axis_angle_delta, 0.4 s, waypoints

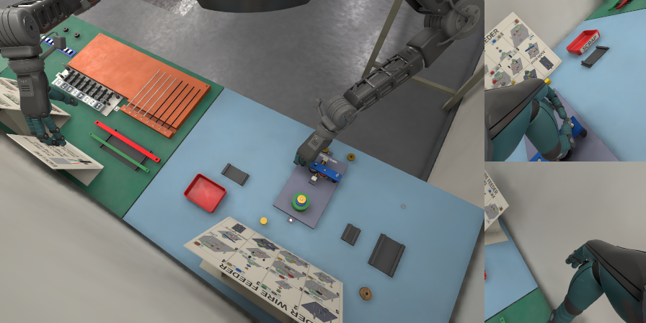R 405 -467 411, 0 0 -100, 100 0 0, 96, tips 15 -12 123, 21 106 124, 4 106 125, -13 107 122. L 345 170 69, 2 0 -100, -71 70 -1, 3, tips 18 -33 107, 19 -58 108, 7 -45 65, -10 -42 58. Base. Camera 751 64 974, -40 -12 -91, -6 99 -10

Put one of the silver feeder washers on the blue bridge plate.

right position: 0.0 0.0 0.0
left position: 0.0 0.0 -1.2; gripper: 0.0; thumb: 0.0 -0.3 -0.2; index: 0.1 0.5 -0.3; middle: 0.0 0.0 0.0; ring: 0.0 0.1 0.1
base: 0.0 0.0 0.0
